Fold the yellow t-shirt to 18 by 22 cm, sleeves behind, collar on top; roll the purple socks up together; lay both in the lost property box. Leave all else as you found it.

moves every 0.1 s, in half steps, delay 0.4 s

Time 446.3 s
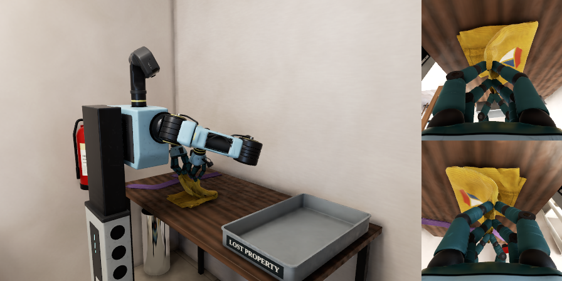C511 R482608583482595526430506429000t519495632i519511632m481506633r481495633e533560505 L465608603523595479582493556000t519504632i519487631m481495632r481506632e393556663

R536474530498504503500 L536474530498498503500
R530482524 L528482523
R519490515 L520490514
R498506499 L498506499
R479520484502498497500 L481520485502500497500
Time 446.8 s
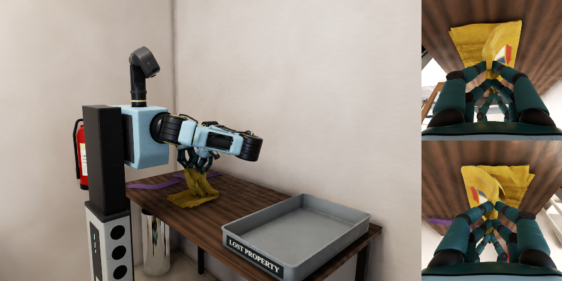C511 R489601590481595524428503431000t519495632i519511632m481506633r481495633e534557508 L473601610520595477581497558000t519504632i519487631m481495632r481506632e397553663

R469532473505496496500 L468532475503502495500
R466534471505496496500 L466536471505504496500
R466536471503496495500 L464536470505504496500
R466536471503496495500 L466536471505504496500e484508500
R466536471503496495500 L467536472503504495500
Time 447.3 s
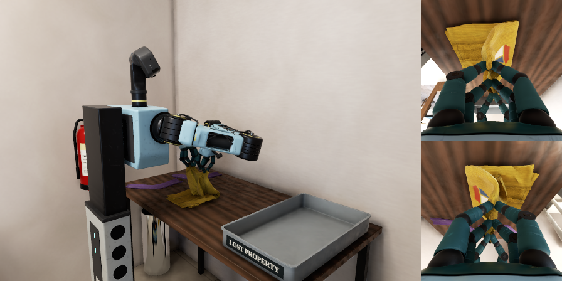C511 R491602591481595524428503431000t519495632i519511632m481506633r481495633e534556509 L474602611520595477581497558000t519504632i519487631m481495632r481506632e398553663

R466536471503494495500 L467536472505504496500
R466540474503494495500 L467538472505506496500
R470540476505496496500 L468542475505504496500
R472544477505496496500 L473544478506504494500
R475544479503496495500 L475544479
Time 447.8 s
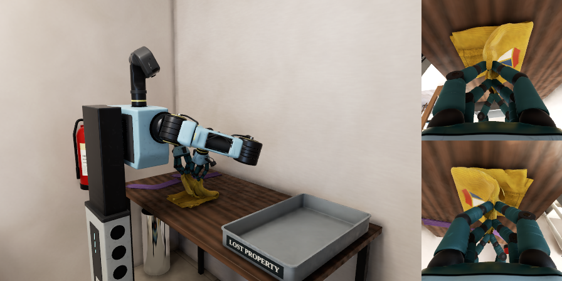C511 R484610585484595526430508429000t519495632i519511632m481506633r481495633e533560506 L467610605523595479583492556000t519504632i519487631m481495632r481506632e394555663

R481538485503498495500 L481536485505502496500
R486526488 L485526489502502497500
R492514493 L492514493501502498500
hold
L498502499
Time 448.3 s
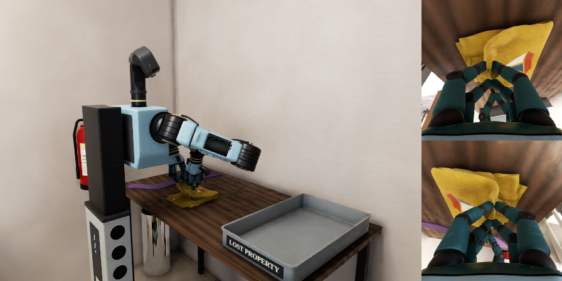C511 R478619580486595528433512427000t519495632i519511632m481506633r481495633e532565504 L462619600526595482584487553000t519504632i519487631m481495632r481506632e392560662

L498500499
hold
hold
hold
R499504497 L499504497
R498510496 L498508496
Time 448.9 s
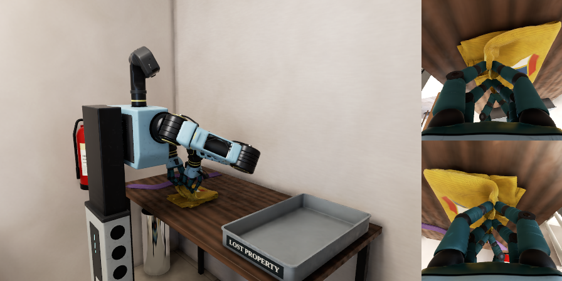C511 R477622579487595529433513427000t519495632i519511632m481506633r481495633e531567503 L460622599527595482584486552000t519504632i519487631m481495632r481506632e391562661

R496516495 L496516495
R496520495501498498500 L496520495
R496522495 L497524494
R496524495 L497524494
R494524494 L495524493
R495524493 L495522493
R496518495 L495520493
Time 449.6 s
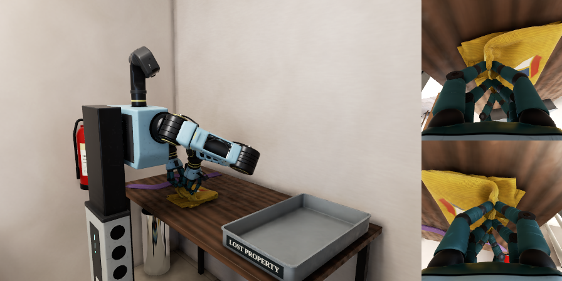C511 R476625579487595529434513426000t519495632i519511632m481506633r481495633e530568503 L460625598527595482584486552000t519504632i519487631m481495632r481506632e391563661

R498512496 L498514496
L499508497
hold
hold
hold
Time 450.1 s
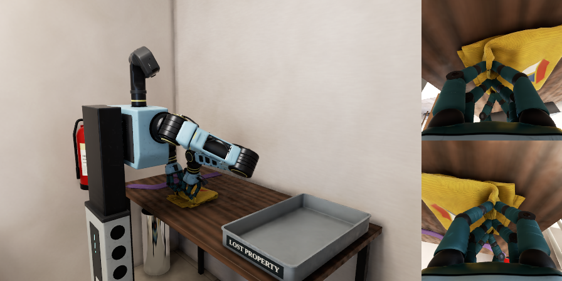C511 R476630578487595529434514426000t519495632i519511632m481506633r481495633e529570502 L459630597527595482584486552000t519504632i519487631m481495632r481506632e391566660

R497500498t500508496i500487495m500486493r500514493 L497500498500498500500t500493496i500511495m500511494r500489494
R494502494499502502500t500499498i500496497m500497496r500502496 L495500497499498502500t500502498i500504498m500501497r500499497
R492502493t500488499i500505499m500510498r500490498 L494500494499498502500t500512499i500496499m500490498r500510498
R494500494498504503500t500485499i500509499m500514498r500486498e502498501 L494500494498498503500t500515499i500492500m500486499r500514499
R493500496t500485500i500511500e503496502 L494500494499496502500t500515500i500490500
R493500496498504503500t500493500i500507500 L494500494499496502500t500508501i500494501
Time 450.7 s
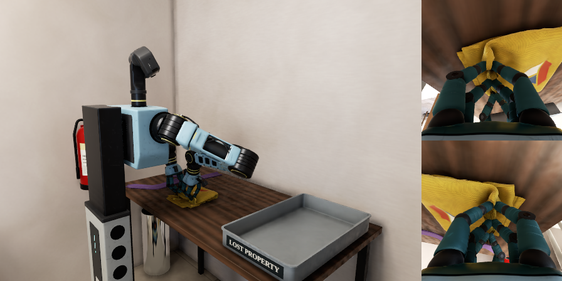C511 R475631578487595529434514426000t519495632i519511632m481506633r481495633e529570502 L459631597527595482584486553001t519504632i519488631m481494632r481506632e391566660

R493500496i500503500r500496500 L494500494499496502500t500502500
R494500494498504503500t500501500 L494500494498498503500
hold
L497498498
hold
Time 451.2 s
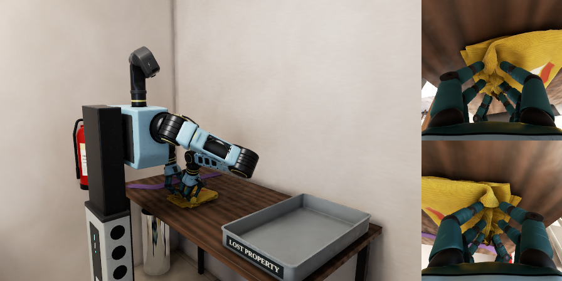C511 R474631577486595528432511428025t519479631i519520631m481519631r481481631e529570502 L458631596526595482583488555025t519521631i519480631m481481631r481519631e391567659

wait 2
R494502494499500502500 L494502494497498501500
R487502490498502503500 L490504490495496504500e502498501
R479504484493506508500 L481506485493494508500e504498500
R474504481490508510500 L475504479493492512500e504502500
R473500478486510513500 L472500477490490517500
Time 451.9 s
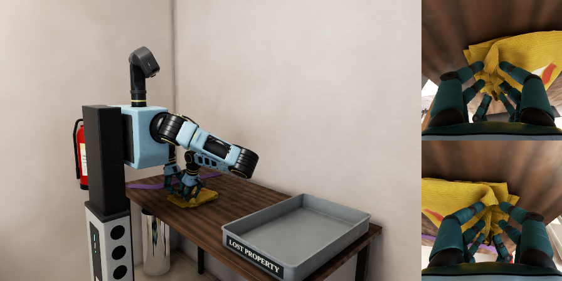C511 R474631576485595528431510429024t519480631i519520631m481520631r481480631e529570502 L457631596524595481583490555025t519520631i519479631m481480631r481520631e391567659

R474494481482510515500 L475494479488488521500
R481482485483510513500 L481482485489490519500
R487470490487508511500 L490472490491492516500
R497464498492506507500 L498464496
R502462504495502502500 L503462502500498504500
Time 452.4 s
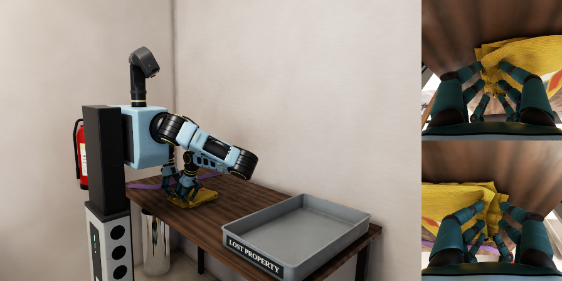C511 R470632573481595523427502431024t519480631i519520631m481520631r481480631e529571502 L454632592519596478580498560024t519520631i519479631m481480631r481520631e391567659

R509464508 L509464508
R513466510499500497500 L515466511
R517470514 L518470513502500501500
R519472515 L522474515
R517480514 L517480514
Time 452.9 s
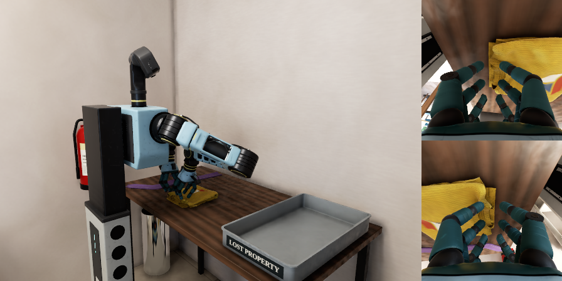C511 R467626571475596515424491436024t519480631i519520631m481520631r481480631e529570504 L452626590511596473576509564024t519520631i519479631m481480631r481520631e393566660

R515486511 L513486510
L506492506
R502496501501500498500 L502496501501500498500
hold
hold
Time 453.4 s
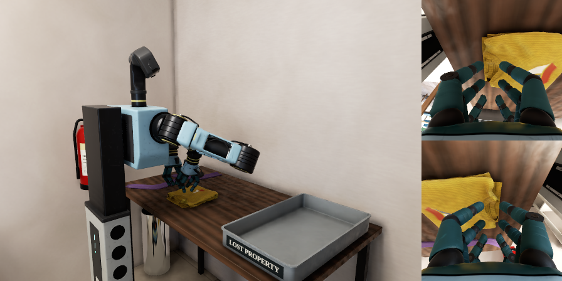C511 R471619574476596515424491436024t519480631i519520631m481520631r481480631e531567506 L456620594510596474576509564024t519520631i519479631m481480631r481520631e395563661

hold
B500504500
B500516500
B500531500
B500543500
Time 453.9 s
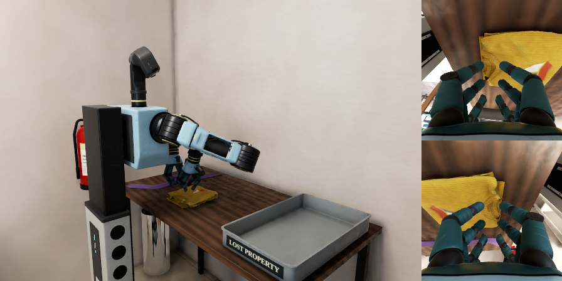C511 R472619575477596515424492436024t519480631i519520631m481520631r481480631e531566506 L456619594511596474576509564024t519520631i519479631m481480631r481520631e395562661

B500548500
B500545500
R502500497 B500534500
B500519500
hold
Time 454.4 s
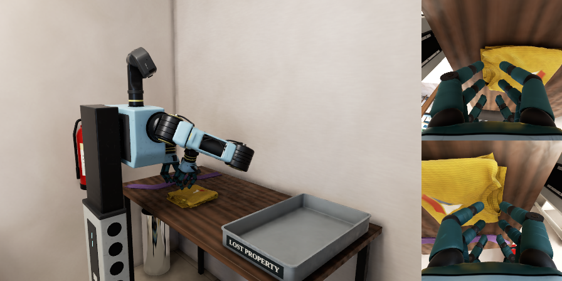C511 R465619583477596516424492436024t519480631i519520631m481520631r481480631e524566515 L450619603511596475576508564024t519520631i519479631m481480631r481520631e387562670

hold
hold
L496500502
hold
hold
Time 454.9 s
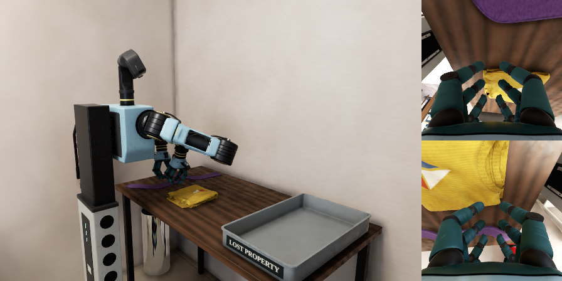C511 R455619596477596515424492436024t519480631i519520631m481520631r481480631e514566526 L439619615511596474576509564024t519520631i519479631m481480631r481520631e379563681

hold
hold
R507496511502502501500t500497500i500503500m500503500r500497500 L500500512503504499500t500502500i500499499m500498500r500502500
R516494528503506499500 L500500532505510498500
R530490552505510498500m500503500 L502498557508518498500i500499500
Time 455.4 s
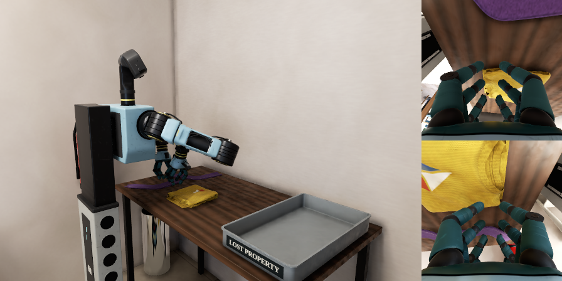C511 R455619596477596515424492436024t519480631i519520631m481520631r481480631e514566526 L439619615511596474576509564024t519520631i519479631m481480631r481520631e378562681

R539488568507512499500 L503498575510526499500i500499500
R543488577507514499500 L505500585511530497500
R543490582507514499500 L505500588511530497500
R542492584510514499500 L504500587514530496500
R538492586510516499500 L504500587514530496500
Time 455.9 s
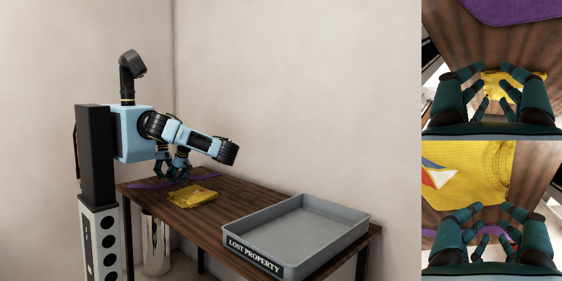C511 R458618600478596517422493438029t519477631i519523631m481522631r481478631e514566528 L440619620510597476580506560027t519522631i519479631m481479631r481521631e376561682

R536494587510516499500 L503500584514532496500
R534496586510516499500 L503500584514532496500
R533498588510516499500 L501500583515532497500
R530498588510518499500 L501502583515534497500
R527500591510518499500 L499504582513534498500
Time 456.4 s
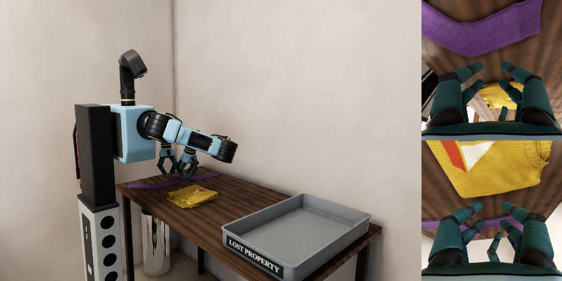C511 R467616619480595524416496446030t519477631i519523631m481523631r481477631e513566537 L441619639508598482591500541028t519522631i519478631m481478631r481522631e369556683

R524502592510518499500 L499506582512536500500
R519508591510518499500 L499510580509536500500
R518516590509518500500 L498514577509538500500
R514522589511518501500 L498520572508536502500
R511528587509518500500 L497524570508536502500
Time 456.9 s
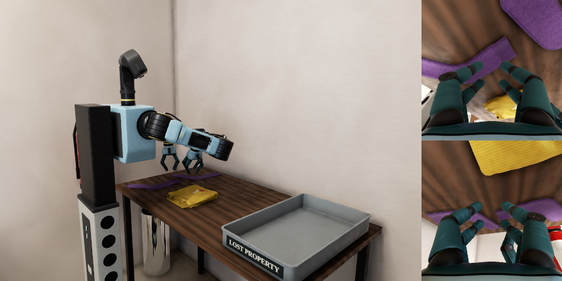C511 R474616639483593532410498457030t519477631i519523631m481523631r481477631e510566549 L441620658506599490599495516028t519522631i519478631m481478631r481522631e364553683

R506534586509518500500 L497528567508536502500
R505538585509518500500 L496530564508534502500
R500540585509518500500 L495530562508534502500e511500501
R498540581509516500500 L497530558508532502500
R496534564507514499500 L498524545506528501500
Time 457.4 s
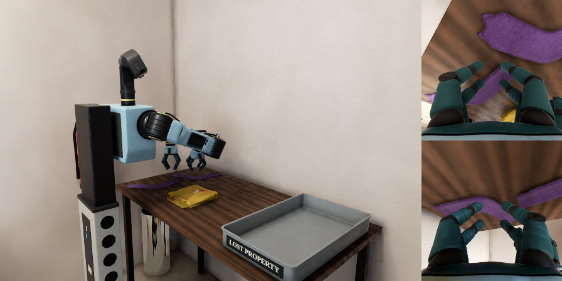C511 R478620659486591539405499469030t519477631i519523631m481523631r481477631e502567563 L440624676503600495599497488028t519522631i519478631m481478631r481522631e364553683

R496524544505510498500 L497518530504520500500
R497512521 L498510515
L500504504503504499500
hold
R499500497 L499498497
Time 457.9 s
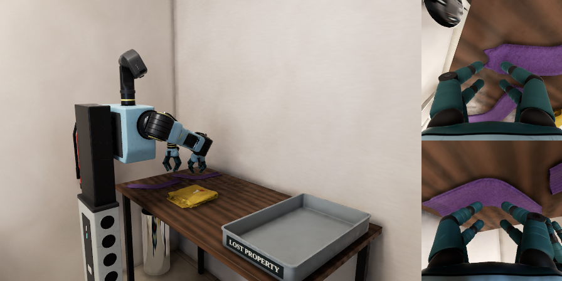C511 R478628678490589544402499480030t519477631i519523631m481523631r481477631e486568577 L439630689500600499593500463028t519522631i519478631m481478631r481522631e366553683

hold
hold
R499504497 L499504497
R499510497 L500510496
R499516497502502501500 L502516497
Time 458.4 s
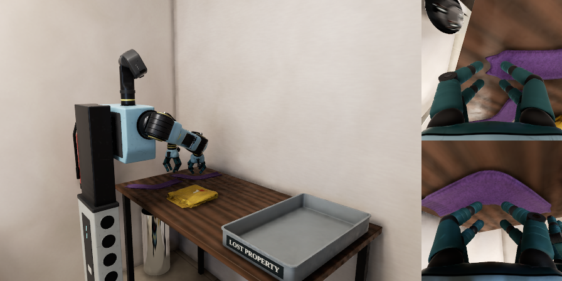C511 R478630681492588546402500482030t519477631i519523631m481523631r481477631e482568580 L439632692500600500591500459028t519522631i519478631m481478631r481522631e366554683

R499516497 L502518497
R500518496 L502518497
R500516496 L500516496
L499510497
R499504497
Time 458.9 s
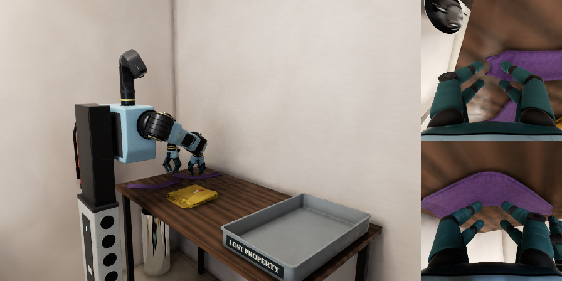C511 R477632682492588546402500483030t519477631i519523631m481523631r481477631e481568580 L439634692500600500591500459028t519522631i519478631m481478631r481522631e367554683

hold
hold
hold
hold
hold
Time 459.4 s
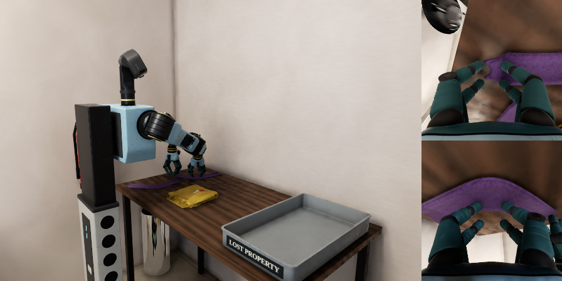C511 R478635682492588547401500483030t519477631i519523631m481523631r481477631e479569581 L440637692500600500591500459028t519522631i519478631m481478631r481522631e368555683

R499496493
hold
R499496493
hold
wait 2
L499500497
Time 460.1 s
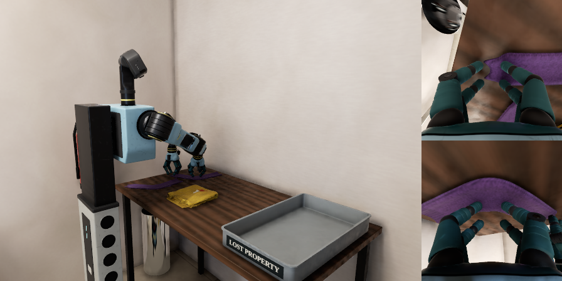C511 R478635681492588547401500483030t519477631i519523631m481523631r481477631e480569581 L440637692500600500591500459028t519522631i519478631m481478631r481522631e368555683

R499502497 L499504497
R499506497501500498500 L499506497
R498508496 L501508498
R498508496 L502508497
R498506496500498500500 L500508496
R499504497
R500502496 L499504497
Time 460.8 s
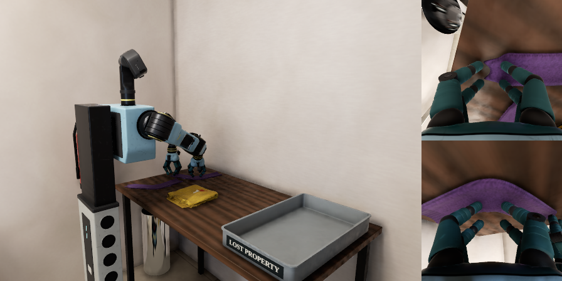C511 R478635681492588547401500483030t519477631i519523631m481523631r481477631e479569581 L439638692500600500591500459028t519522631i519478631m481478631r481522631e368556683

R499498497 L499498497r500501501
Lt499501501
Lr500502501
hold
Rt499500500i500500501 L499500497
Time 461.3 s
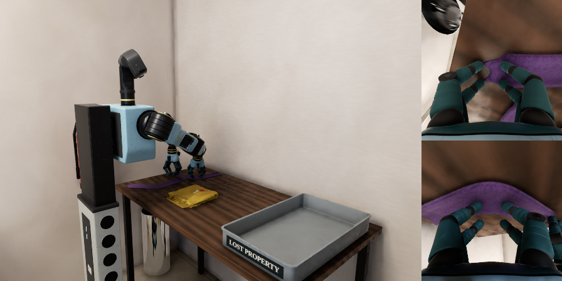C511 R477637681492588547402500482030t519477631i519523631m481523631r481477631e478569581 L440639692501600500591500459027t519521630i519478631m481478631r481521630e368556683

hold
Rt500504500i500496500m500495500r500505500 Lt500495500i500504500m500504500r500496500
R498500495i500495500 Lm500505500r500495500
R498502496t500505500i500494500m500495500r500505500 L502502497t500494500i500504500
R495504497t500505500i500495500m500495500r500505500 L503502495t500494500i500504500m500505500r500495500
Rt500505500i500494500m500495500r500505500 L503504495t501495500i500504500m500505500r500495500
R495504497t500505500m500495500r500505500 L503504495t501494500i500504500m500505500r500495500
R497504498t500505500i500495500m500495500r500505500 L504504498t500495500i500504500m500505500r500495500
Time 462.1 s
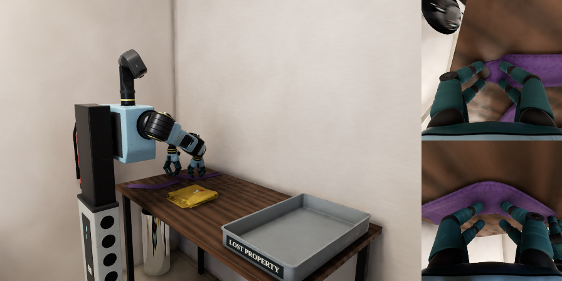C511 R477637682492588546402500482025t518479631i519521631m481520631r481480631e478569581 L440639692500600500591500459023t518519631i519480631m481481631r481520631e368556683

R497504498t500505500i500494500m500495500r500505500 L504504498t500495500i500504500m500505500r500495500
R497504498t500505500m500495500r500505500 Lt500495500i500504500m500505500r500495500
R495506497t500505500i500494500m500495500r500505500 L501504498t500495500i500505500m500505500r500495500
R495506497t500505500i500494500m500495500r500505500 L501504498t500495500m500505500r500495500
R495504497t500505500i500494500m500495500r500505500 L504504498t500495500i500505500m500505500r500495500
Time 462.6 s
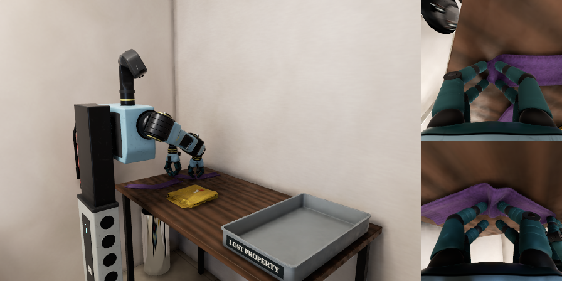C511 R476637681492588546402500482013t518486631i519516631m481514631r481487631e478569581 L441639691501600500591499459010t519511631i519485631m481487631r481513631e369556683

Rt500505500i500494500m500495500r500505500 Lt500495500i500505500m500505500r500495500
Rt500506500i500494500m500494500r500506500 L501504498t500495500i500505500m500506500r500495500
R499506497t500501499i500499499m500493499r500507499 Li500506499m500507499r500494499
Rt500508496i500489495m500489495r500511495 L500504500i500508499r500493499
Rt501514493i500479490m500480489r500520489 Lm500506498
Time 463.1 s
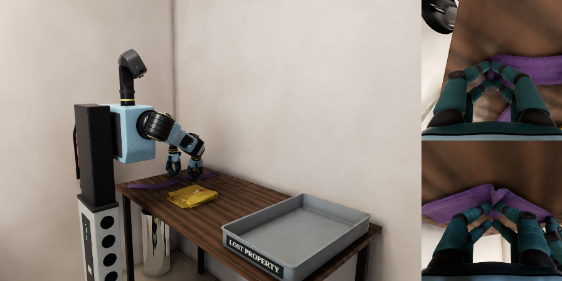C511 R475637681492588546402500482002t518493631i519511632m481507631r481493631e478570581 L442639690501600500591499459000t519505631i519490631m481493631r481508631e370557683

Rt501519490i500472485m500472483r500527483 L498504499i500509498
Rm500473483 L498504499t500491496i500512494m500513494r500489495
Lt500485492i500521488m500522488r500480489
Lt500480489i500528483m500529482r500473483
Lt500481489
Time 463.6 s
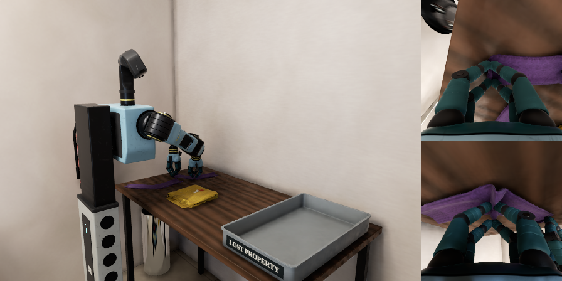C511 R475637681492588546402500482000t518494631i519510632m481505632r481495632e478570581 L442638690500600500591500459000t518503633i519492633m481494633r481506633e370557683

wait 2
R499502497 L498498499
R499496497 L498494499
R499488497 L500486500
R499480497500502500500 L501478498
R500474496t500514493i500479490m500480489r500520489 L500472496
R498472495t500510496i500485494m500486493r500514493 L498472495
R498476495 L499476497
R499482497 L501484498
